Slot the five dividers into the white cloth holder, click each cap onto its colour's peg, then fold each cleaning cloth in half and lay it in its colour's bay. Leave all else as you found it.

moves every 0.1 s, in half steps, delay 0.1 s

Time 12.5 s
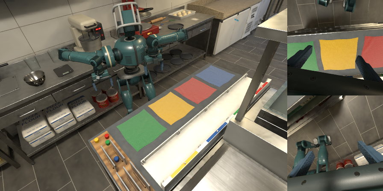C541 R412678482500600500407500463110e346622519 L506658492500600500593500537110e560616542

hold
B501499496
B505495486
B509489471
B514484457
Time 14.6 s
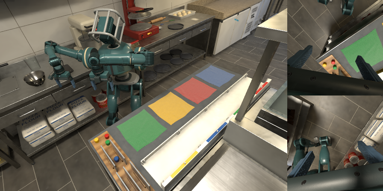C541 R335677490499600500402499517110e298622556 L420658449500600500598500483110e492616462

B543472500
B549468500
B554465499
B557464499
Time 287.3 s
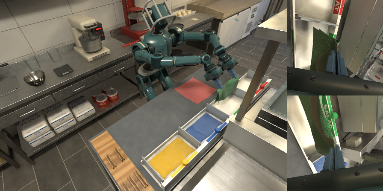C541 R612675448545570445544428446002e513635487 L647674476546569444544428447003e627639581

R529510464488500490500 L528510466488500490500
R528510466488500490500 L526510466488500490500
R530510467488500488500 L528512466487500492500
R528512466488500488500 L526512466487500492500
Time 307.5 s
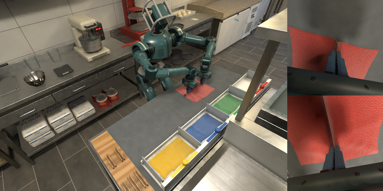C541 R572717497500600500563500423002e500650481 L607716525499600500563500423003e636656594

R500458500 L500460500
R500458500 L500458500
R498460498 L500458500
R498460500 L502460500
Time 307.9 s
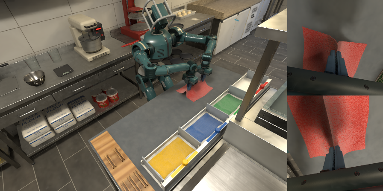C541 R572708497500600500563500423002e500646480 L607707525500600500563500423003e636652594

R500460500 L500460500
R500460498 L502460500
R500460498 L502460498
R503462496 L503462496
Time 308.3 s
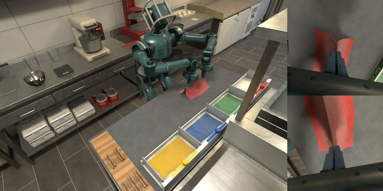C541 R572699497500600500563500423002e499642481 L607699525500600500563500423003e636648594

R505462493498498500500 L505462493
R508464487496498499500 L510464490498500498500
R511466486496500497500 L513464486497500495500
R513466482496500497500 L515466482495500495500
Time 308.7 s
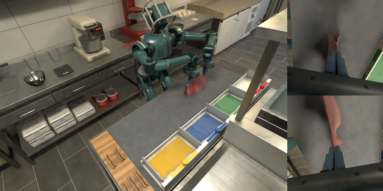C541 R574692495501600499564498423002e500639481 L609691523501600499563498423003e635644593

R516466480494500497500 L516468480495500495500
R518468481494500497500 L518468479
R518468479495500495500 L518466479496500497500
R518468479495500495500 L516468478495500495500
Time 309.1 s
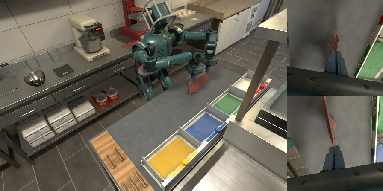C541 R577685491504600496564494423002e502636482 L613684518504600496563495423003e633641591

R516468480494500497500 L516468478495500495500
R513472484494500497500 L513474482494500497500
R510480488 L510480488496500497500
R507490493 L505490493
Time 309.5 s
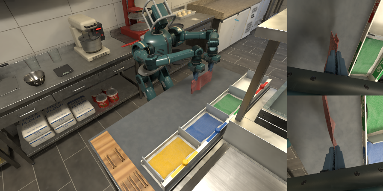C541 R580679487506600492564490423002e503633483 L615678515506600493563490423003e632638589

hold
L500500500
hold
hold
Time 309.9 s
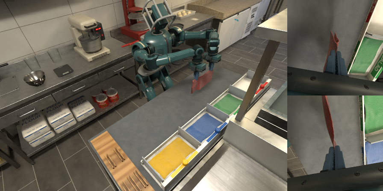C541 R581679487506600492564490423002e504633484 L616678514507599493563490423003e632637589

hold
B500503500
B500507500
R500500500 B500511500
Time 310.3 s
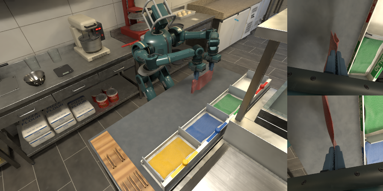C541 R581679487506600492564490423002e505633484 L616678515507599493563490423003e633637590

B500515500
B500520499
B501524499
B501527499
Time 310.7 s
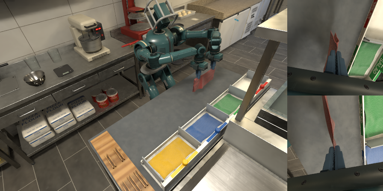C541 R587679492506600492563490423002e510633489 L622678520507599493563490423003e639637594

B501530500
B500533500
B500535499
B500537499
